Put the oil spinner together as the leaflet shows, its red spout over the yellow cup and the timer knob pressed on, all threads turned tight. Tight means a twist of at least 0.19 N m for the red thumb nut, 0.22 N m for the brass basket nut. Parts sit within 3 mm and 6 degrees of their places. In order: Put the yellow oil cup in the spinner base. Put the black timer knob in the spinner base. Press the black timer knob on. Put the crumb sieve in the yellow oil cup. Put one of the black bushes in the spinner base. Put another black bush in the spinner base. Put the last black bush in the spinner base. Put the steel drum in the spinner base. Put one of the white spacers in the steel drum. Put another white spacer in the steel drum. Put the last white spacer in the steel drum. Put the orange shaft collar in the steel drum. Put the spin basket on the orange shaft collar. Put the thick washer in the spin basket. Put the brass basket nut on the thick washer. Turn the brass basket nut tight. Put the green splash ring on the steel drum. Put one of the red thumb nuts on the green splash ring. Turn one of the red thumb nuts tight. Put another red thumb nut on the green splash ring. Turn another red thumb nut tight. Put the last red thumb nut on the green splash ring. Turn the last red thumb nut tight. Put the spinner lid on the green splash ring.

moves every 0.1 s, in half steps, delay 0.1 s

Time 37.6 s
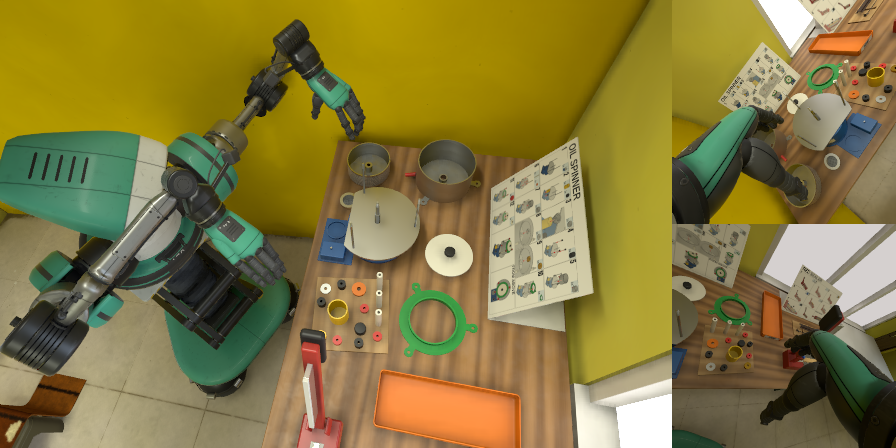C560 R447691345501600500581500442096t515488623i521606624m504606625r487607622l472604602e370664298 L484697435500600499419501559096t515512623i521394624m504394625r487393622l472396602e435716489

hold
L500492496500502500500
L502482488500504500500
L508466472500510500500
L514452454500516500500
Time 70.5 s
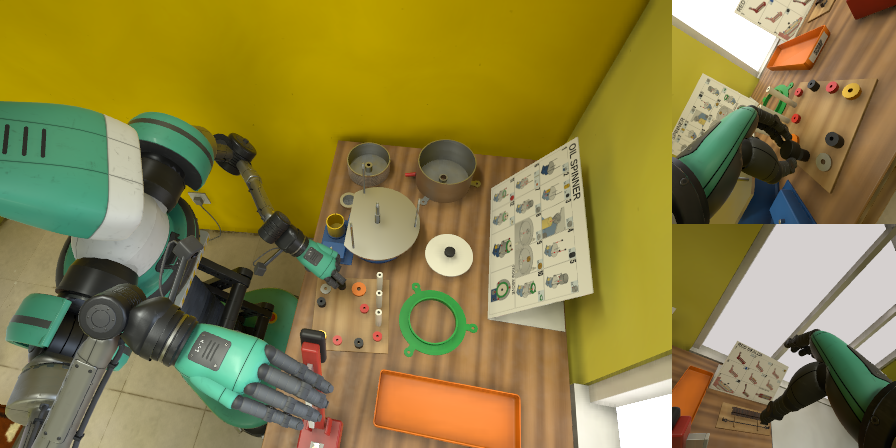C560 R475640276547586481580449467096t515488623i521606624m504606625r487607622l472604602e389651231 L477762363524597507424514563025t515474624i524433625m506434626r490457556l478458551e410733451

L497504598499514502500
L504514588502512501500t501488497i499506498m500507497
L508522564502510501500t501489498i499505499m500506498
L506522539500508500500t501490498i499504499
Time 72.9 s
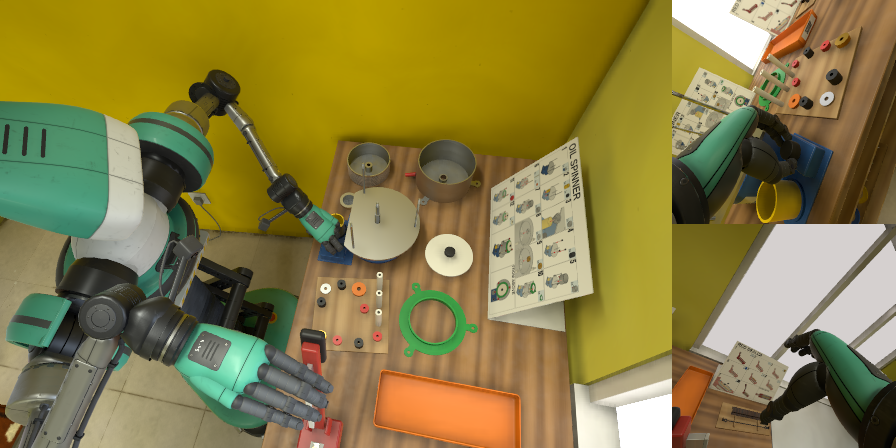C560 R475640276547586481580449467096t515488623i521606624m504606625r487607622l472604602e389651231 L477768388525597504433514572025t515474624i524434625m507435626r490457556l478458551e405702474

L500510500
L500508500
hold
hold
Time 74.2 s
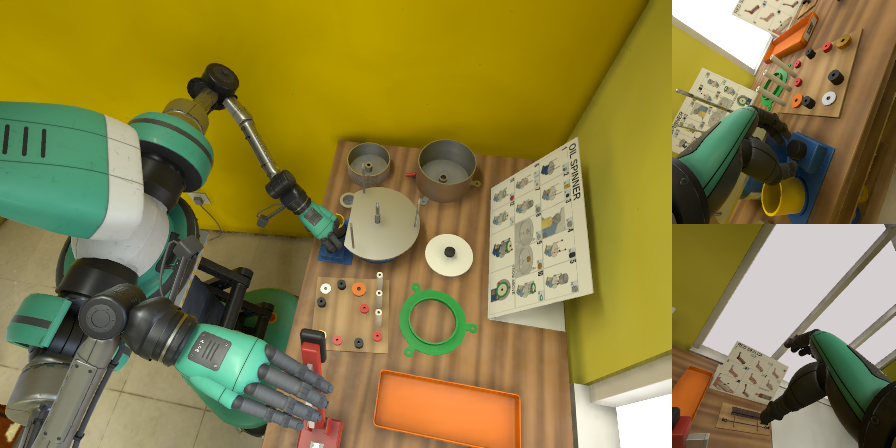C560 R475640276547586481580449467096t515488623i521606624m504606625r487607622l472604602e389651231 L476765390525597504432514572036t514479624i524428625m507429626r490458557l478459551e406697475

L488512524r500502507l500501503e466502503
L496520515t501500500l500499504e480512499
L498520506r500501504l500500503e492512498
L499520502r500500502
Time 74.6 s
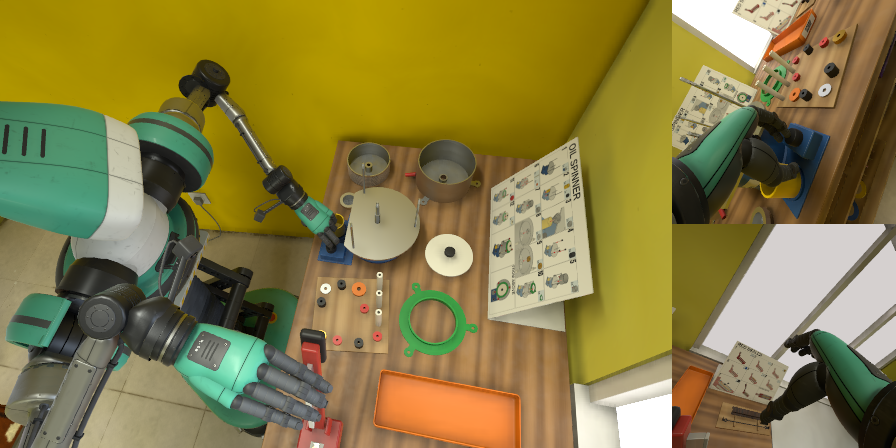C560 R475640276547586481580449467096t515488623i521606624m504606625r487607622l472604602e389651231 L474767394525597503433515572040t515481624i524427625m507426626r490460564l478460556e400695476

L499526504i500499501r500500502l500500502
L500530506
L500534508i501496502l501500501
Li502495502
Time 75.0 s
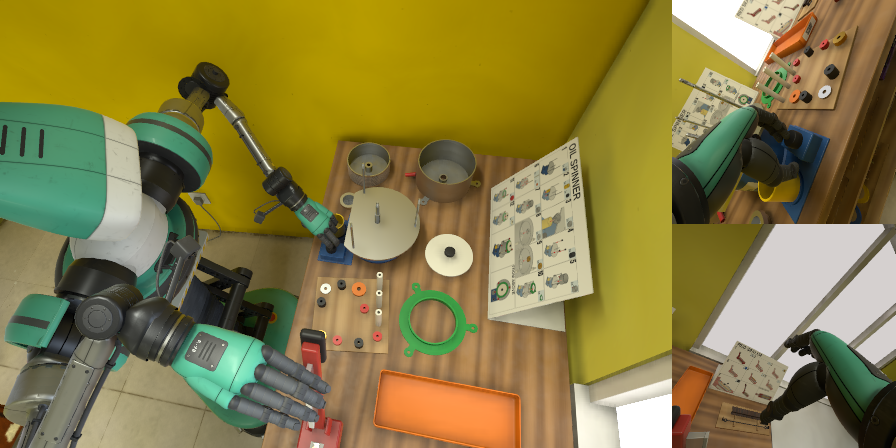C560 R474640276547586481580449467096t515488623i521606624m504606625r487607622l472604602e389651231 L474767393527596501433518572038t515481624i522430624m507426626r490460566l478460559e400697476

L497534510i503493503
Li503492503l500501501
L497534512i504491503
Li504490503
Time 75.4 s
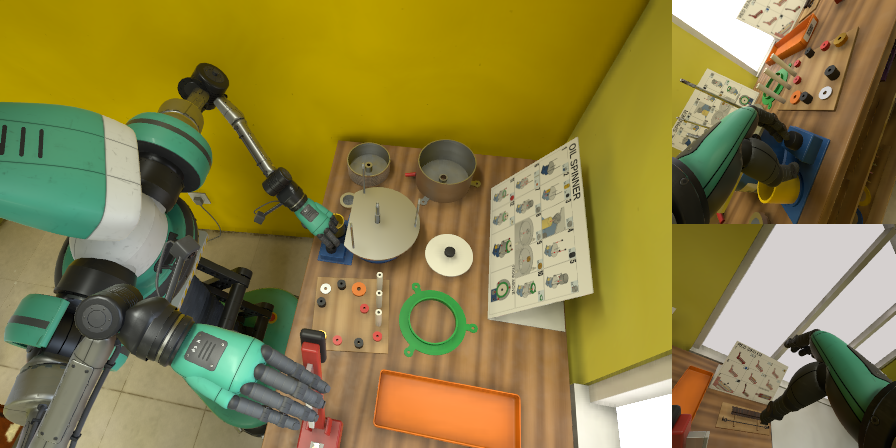C560 R474640276547586481580449467096t515488623i521606624m504606625r487607622l472604602e389651231 L474768393528596501433519572038t515481624i522431624m507426626r490460566l479461560e399697476

Li504489504
L497528512i505488504
L497512512i505487503
L501498504i505486502
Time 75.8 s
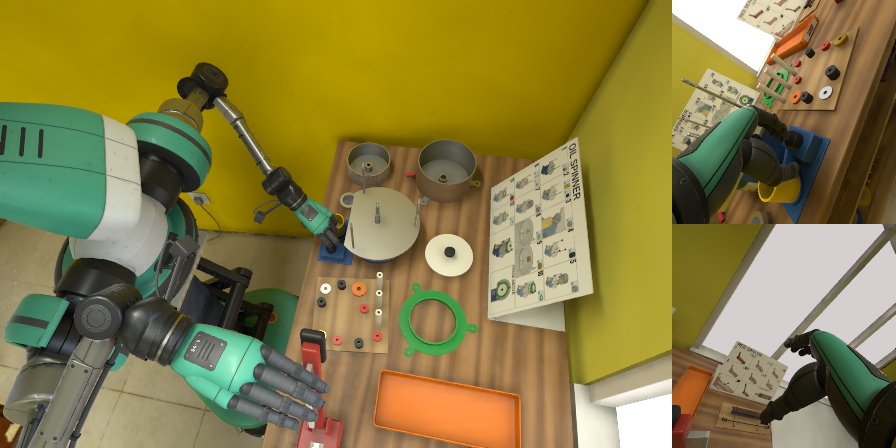C560 R474640276547586481580449467096t515488623i521606624m504606625r487607622l472604602e389651231 L474767394528596501433519572038t515481624i523430625m507426626r490460566l479461560e399697476

L507488489i504487501
L513486474
L514494469504500501500i498504499
L511510474i497509499
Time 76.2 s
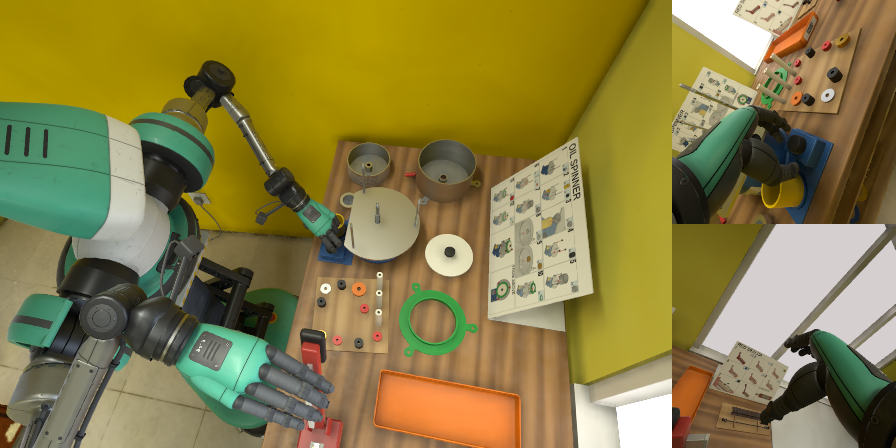C560 R475640276547586481580449467096t515488623i521606624m504606625r487607622l472604602e389651231 L476765391525597504432515572045t515481624i527416627m507426626r490460566l479461560e403696476

L506524485i497508499
L502528494
hold
L500506500i500501500
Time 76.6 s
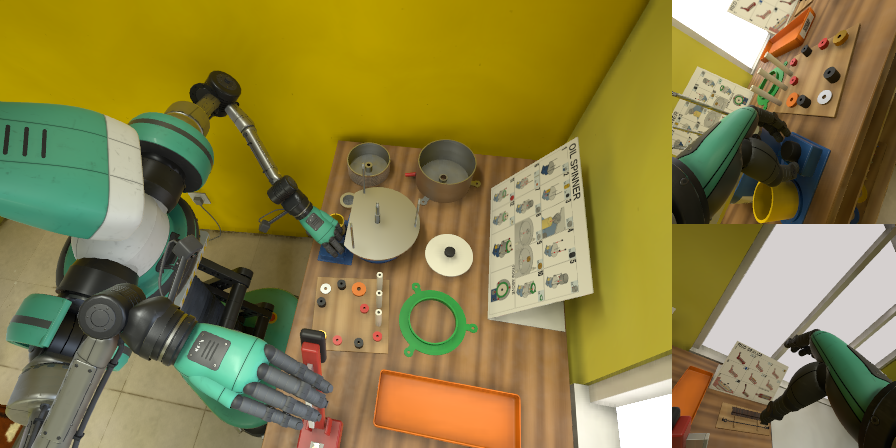C560 R475640276547586481580449467096t515488623i521606624m504606625r487607622l472604602e389651231 L477770388524597504432514572041t515481624i524425626m507426626r490460566l479461560e406702474

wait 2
Lt500499500i500503500m500502500
Lt500495500i500506500m500506500
Li500507500
Lt500495500i500507500m500506500
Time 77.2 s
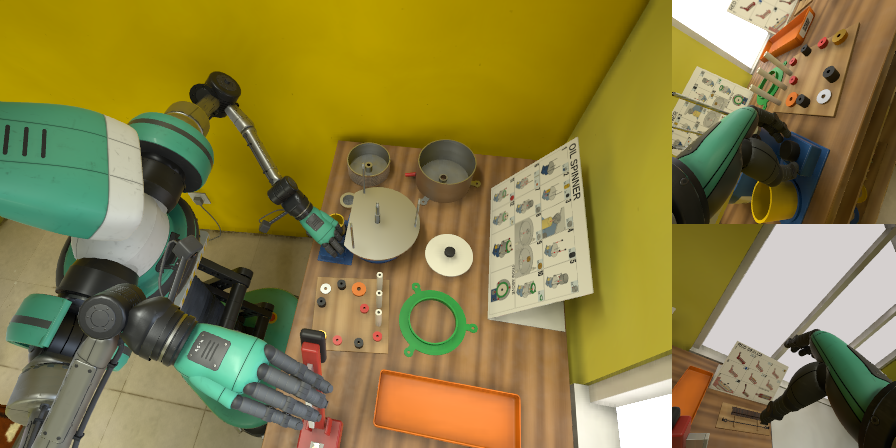C560 R475640276547586481580449467096t515488623i521606624m504606625r487607622l472604602e389651231 L477770388524597504432514572037t515480624i524428626m507428626r490460566l479461560e406703473

Lt500496500i500507500m500506500
Lt500496500i500502500m500506500
Lt500499500i499503499m500502499
Lt501493498i499506498m500503498r500500499l500500499
Lt501488497i499508498m499506497r500500497l501500497
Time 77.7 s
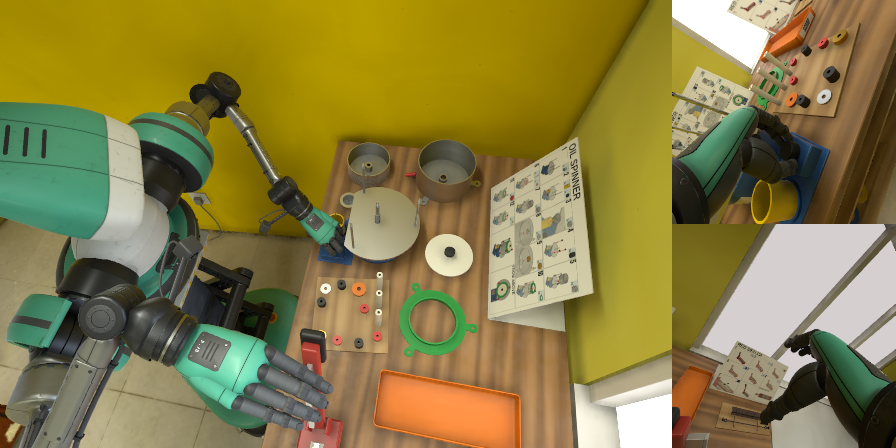C560 R475640276547586481580449467096t515488623i521606624m504606625r487607622l472604602e389651231 L477770388525597504432514572027t515476625i524434626m507434626r490460566l479461560e406703473

Lt501485496i499509497m499508497
Lr500500497l501499497
L498494499t501487497r500500497l501500497
L498490499r500500497l500500498e509484504
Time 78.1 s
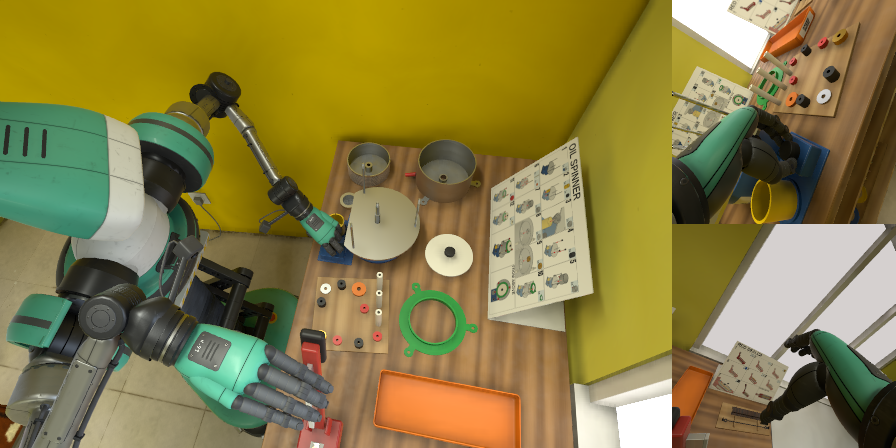C560 R475640276547586481580449467096t515488623i521606624m504606625r487607622l472604602e389651231 L477770388524597504432514572025t515474624i524435625m506434625r490460563l479460556e405703473

L500490500r500500497l500500498e509484504
Le505490503
Lr500499497l500499498
hold
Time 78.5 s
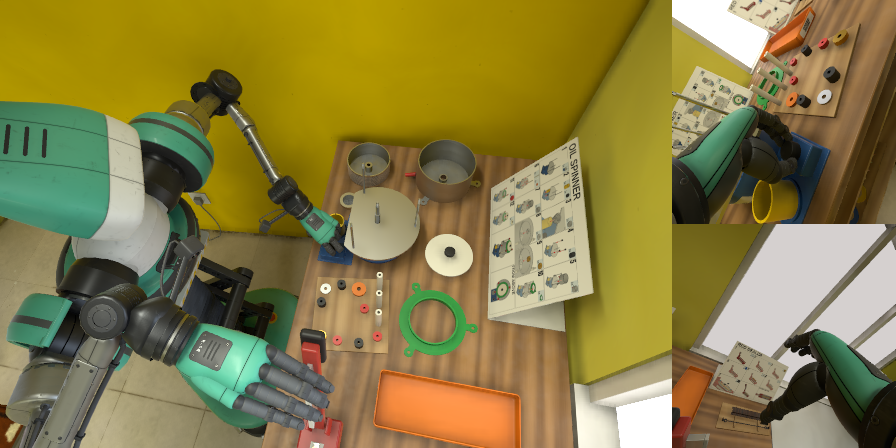C560 R475640276547586481580449467096t515488623i521606624m504606625r487607622l472604602e389651231 L477769388524597504432514572024t515474624i524435625m506434626r490460559l479460554e407701474

hold
Lt500492498i499505499m500504498
L498492499t500499500i500501500m500501500r500500501
Lt500501500i500499500m500499500l500500501
Lt500502500i500498500m500497500
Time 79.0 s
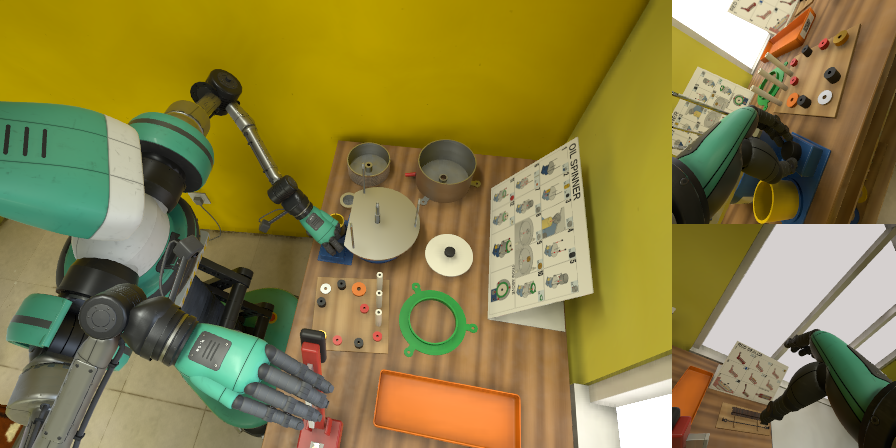C560 R475640276547586481580449467096t515488623i521606624m504606625r487607622l472604602e389651231 L477769388525597504432514572024t515474624i525435626m506435625r491459558l479460553e407701474

L500496500t500502500i500497500m500496500
L500490500t500503500i500496500m500496500
L500484500t500506500i500492500m500492500r500500502l501501502
L499480502t500505500l500501504
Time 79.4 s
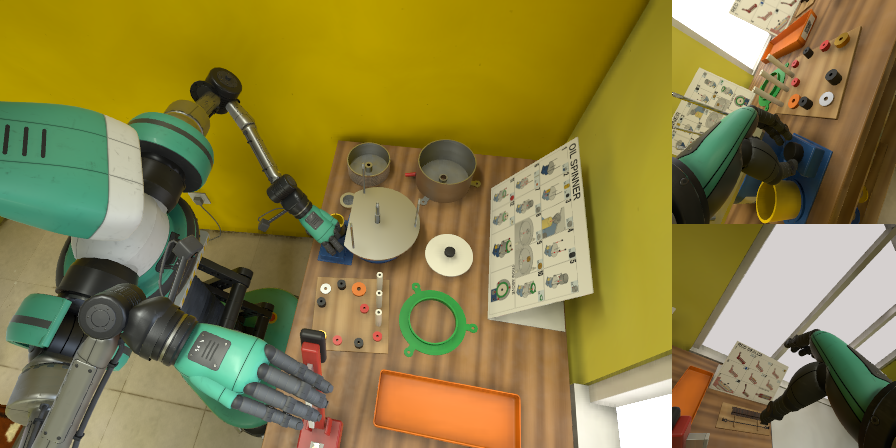C560 R475640276547586481580449467096t515488623i521606624m504606625r487607622l472604602e389651231 L477767388525597504432514572030t515477624i525432626m506431625r491459559l478460553e407700474

Lt500503500i499496500m500496500l500501504
L500494500r500500502l500500504
Ll500500502
Lr499500502l500500502
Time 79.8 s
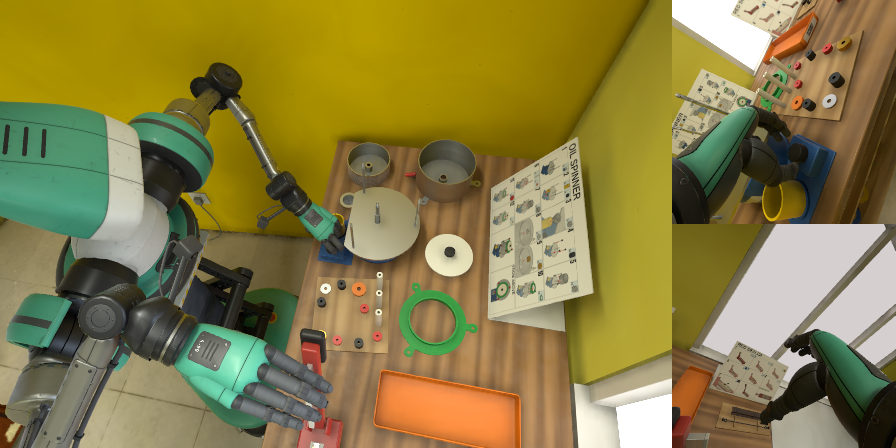C560 R475640276547586481580449467096t515488623i521606624m504606625r487607622l472604602e389651231 L477765388525597504432514572041t515481624i524425626m506425625r491459562l478461558e408697475

Lr499500502
Le490512497
Lr500500502l501500500e471534492
Lr500500502e456552488
Le451560483
